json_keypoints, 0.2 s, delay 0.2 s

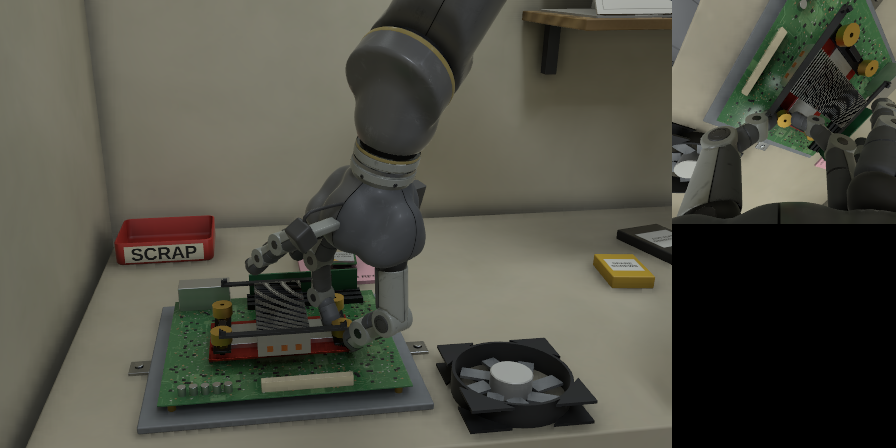R 539 157 60, 28 -8 -96, 92 -25 29, 15, tips 0 -20 175, 30 115 164, 0 18 177, -30 115 165. Base. Camera 202 707 398, 50 -80 -34, -85 -53 0
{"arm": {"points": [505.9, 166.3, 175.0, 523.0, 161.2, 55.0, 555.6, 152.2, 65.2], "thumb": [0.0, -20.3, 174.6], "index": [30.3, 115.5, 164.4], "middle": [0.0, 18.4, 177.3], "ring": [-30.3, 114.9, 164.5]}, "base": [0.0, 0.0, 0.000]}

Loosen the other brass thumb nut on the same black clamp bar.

{"arm": {"points": [505.2, 153.3, 176.1, 530.6, 155.2, 58.4, 550.0, 156.6, 64.4], "thumb": [0.0, 12.1, 157.9], "index": [30.3, 102.6, 172.9], "middle": [0.0, -30.6, 146.3], "ring": [-30.3, 102.5, 172.8]}, "base": [-0.1, 0.0, 0.000]}
